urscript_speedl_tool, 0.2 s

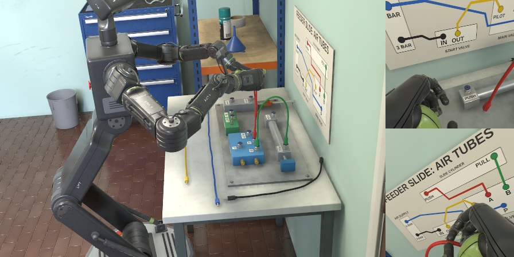R 180 677 1731, 24 31 92, 97 -15 -20, 0, tips 18 36 107, 19 52 108, 7 45 63, -11 43 56, -22 42 51. L 165 840 1948, 5 86 -50, -100 3 -5, 16, tips 17 -25 106, 17 -69 108, 6 -43 74, -10 -41 66, -22 -39 60. Base. Camera 1802, -4 46 89, 100 8 0

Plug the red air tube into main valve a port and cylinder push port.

speedl(in_tool([0.000, -0.001, 0.005, 0.00, 0.00, 0.00]), a=5) # right
rq_move(255) # right
set_thumb([0.000, 0.000, 0.000]) # right
set_index([0.000, 0.000, 0.000]) # right
set_middle([0.000, 0.000, 0.000]) # right
set_ring([0.000, 0.000, 0.000]) # right
set_little([0.000, 0.000, 0.000]) # right
speedl(in_tool([-0.005, 0.001, -0.002, 0.00, 0.00, 0.00]), a=5) # left
rq_move(213) # left
set_thumb([0.000, 0.000, 0.000]) # left
set_index([0.000, 0.000, 0.000]) # left
set_middle([0.000, 0.000, 0.000]) # left
set_ring([0.000, 0.000, 0.000]) # left
set_little([0.000, 0.000, 0.000]) # left
set_base([0.000, 0.000, 0.00])
